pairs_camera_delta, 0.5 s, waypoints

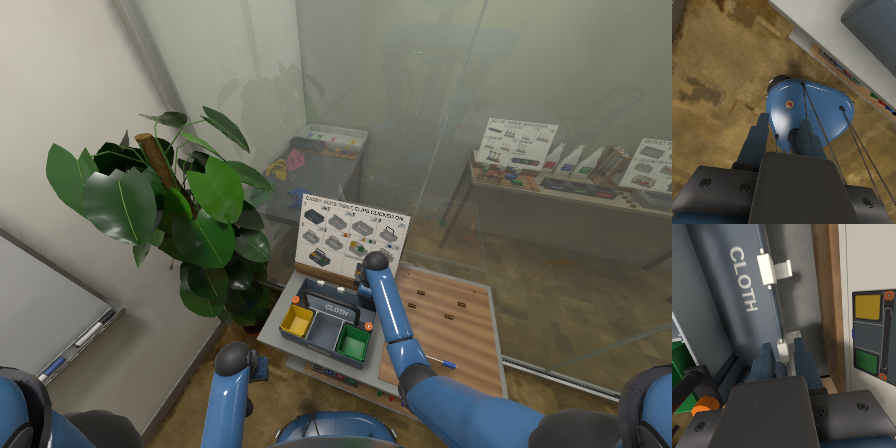R 101 273 848, -9 68 72, 35 -66 67, 26. L -234 460 677, 0 67 74, 100 -7 7, 36. Base. Camera 936, 0 -71 -71

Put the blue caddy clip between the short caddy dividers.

R: position x=+1 y=-14 z=-16 | L: position x=+0 y=+0 z=+0 | base forward=+0 left=+0 turn_left=+0.0
